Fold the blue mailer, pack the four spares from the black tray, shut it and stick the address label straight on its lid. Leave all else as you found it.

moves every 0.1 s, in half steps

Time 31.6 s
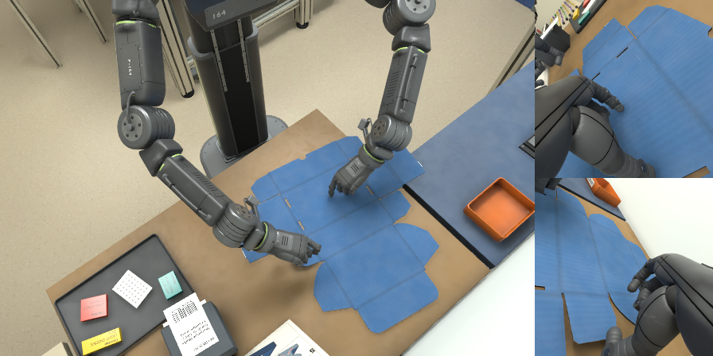C562 R499723320520598496596480481029t513511590i513568591m505537563r492534556l482532550e419672378 L530730367500600499586500552047t513501605i513421606m505463556r492465549l482466545e568660444

R477572483 Lt500499500m500500503r500501503
R496560494 Li500501500m500500503l500500502
R504540502498502502500 Lt499500500i500499500r500500502
R512522506 Lm500500502l500500502
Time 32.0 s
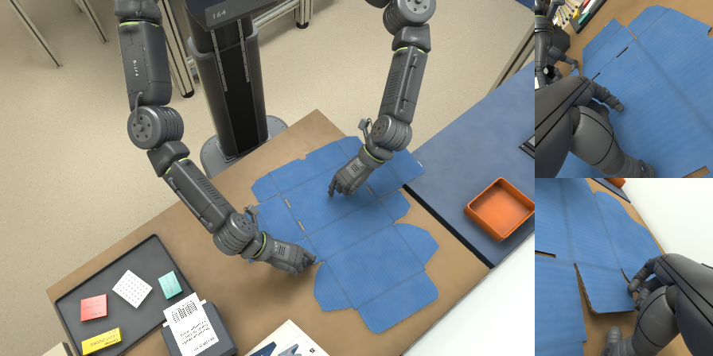C562 R497732319517598496596482478029t513511590i513568591m505537563r492534556l482532550e423674379 L530730367500600499586500552047t513501604i513421606m505463559r492466552l482466547e568660444

R522510511 Lr500500502
R527504513
R522502511 Lt500501500m500500501
R514500507 Ll501501501
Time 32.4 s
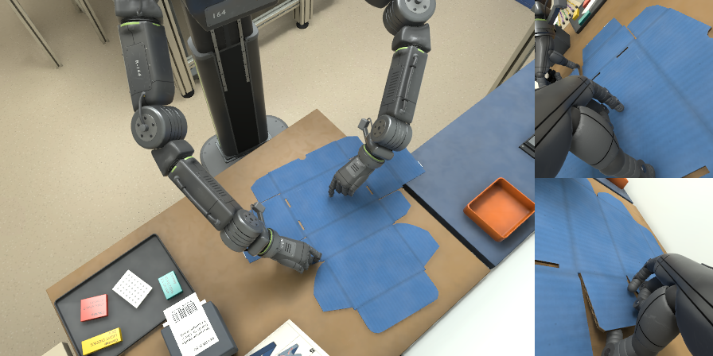C562 R501733321517599496596483477029t513511590i513568591m505537563r492534556l482532550e425674380 L531730367500600499586500552047t513501605i513421606m505463560r492466554l482466548e568660444

R508496504 Lm500500501
R504492502
R504484500500500496500
R504474502500498494500
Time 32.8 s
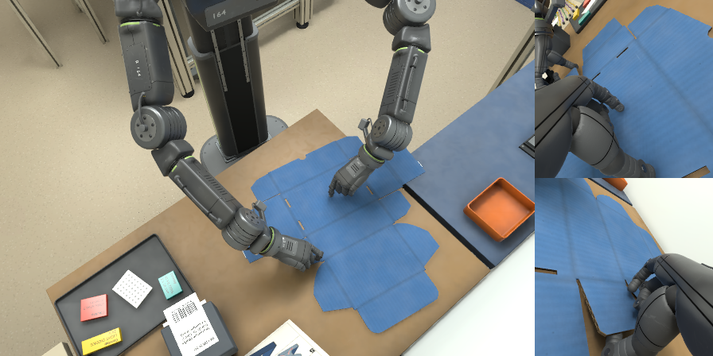C562 R501731321518598496596482478029t513511591i513568591m505537563r492534556l482532550e424674380 L531730367500600499586501552047t513501605i513421606m505463561r492466554l482467549e568660444

R508464506498496490500
R514456509498494488500
R523452515498490488500
R533452521500488490500
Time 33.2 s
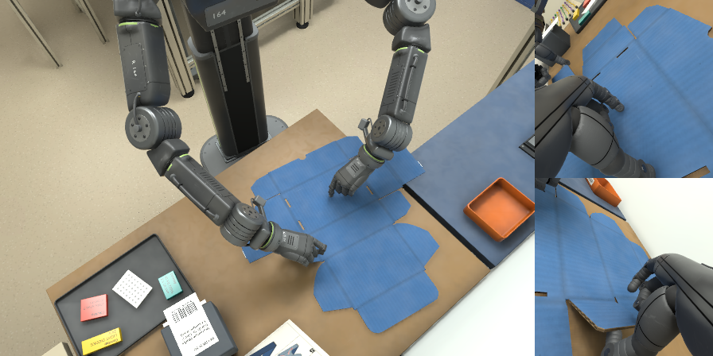C562 R504724323524597495595476482029t513511591i513568591m505537563r492534556l482532550e422674380 L530730367500600499586501552047t513502605i513421606m505463561r492466554l482467549e568660444

R541456524500486490500
R549466528500486490500
R557478532500486490500
R559494534500486492500
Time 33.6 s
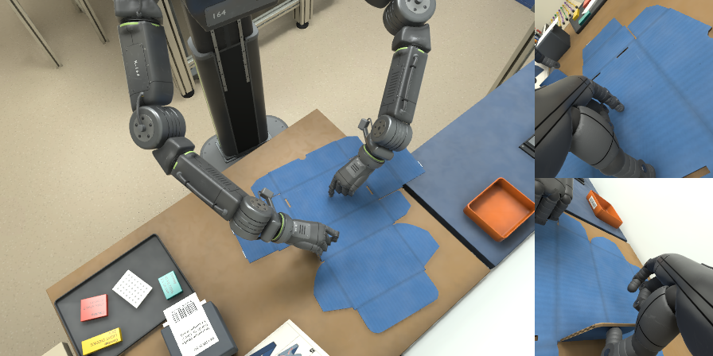C562 R512719327529596497595471489029t513510591i513568591m505537563r492534556l482532550e424674380 L530730367500600499586501552047t513502605i513421606m505463561r492466554l482467549e568660444

R559510534500486492500
R557522532500486492500
R551530530500488494500
R545536524500492496500
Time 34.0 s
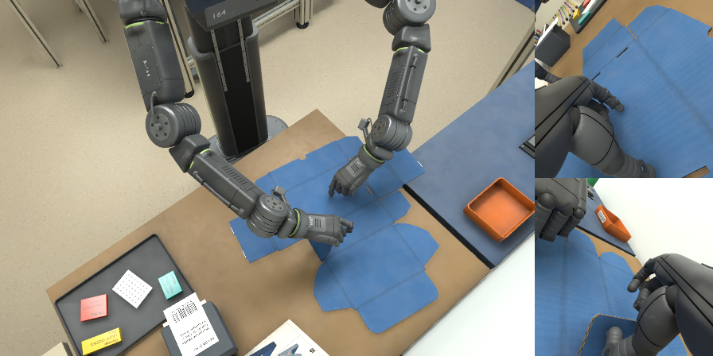C562 R521722332533594499594467496029t513511591i513568591m505537563r492534556l482532550e432675382 L531730367500600499586501552047t513501605i513421606m505463561r492466554l482467549e568660444

R537540521
R527540515500498498500
R518536509
R512528506
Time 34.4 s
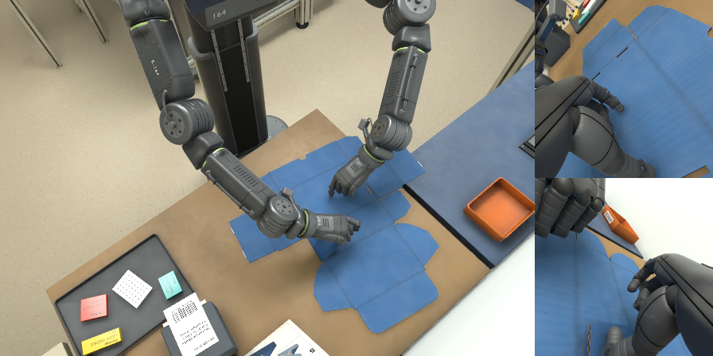C562 R526728335534594500594466498029t513511591i513568591m505537563r492534556l482532550e439676384 L531730367500600499586500552047t513501605i513421606m505463561r492466554l482467549e568660444

hold
hold
hold
hold
hold
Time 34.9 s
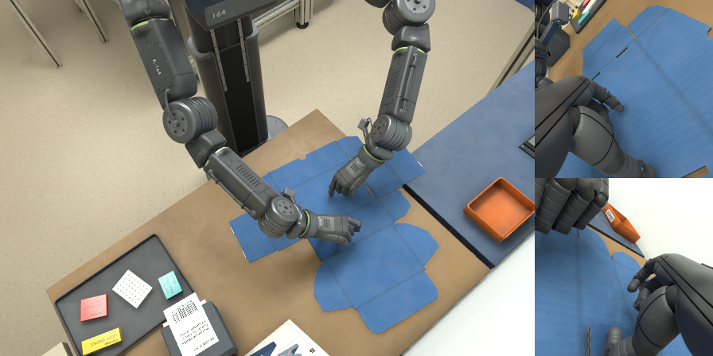C562 R526729335534594499594466498029t513511590i513568591m505537563r492534556l482532550e441675385 L530730367500600499586500552047t513501605i512421606m505463561r492466554l482467549e568660444

R494478498e476496489
R486448495
R464420489
R439414488500500500500t501499500
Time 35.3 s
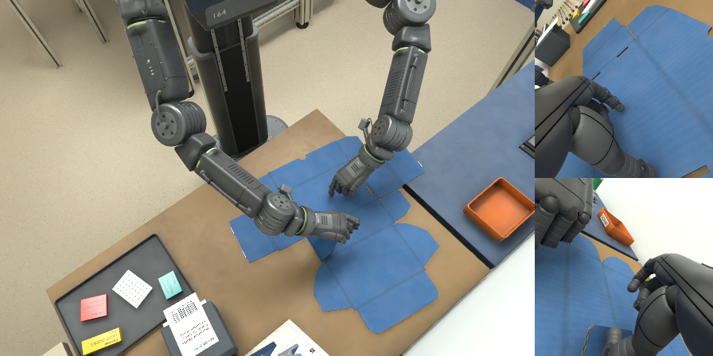C562 R523721334534594499594466498029t513511590i513568591m505537563r492534556l482532550e435675382 L531730367500600500586500552047t513501605i513420606m505463561r492466554l482467549e568660444

R412430502500500502500
R393454522500502506500t500499500
R384486549502504510500t499500500
R385512569502504512500
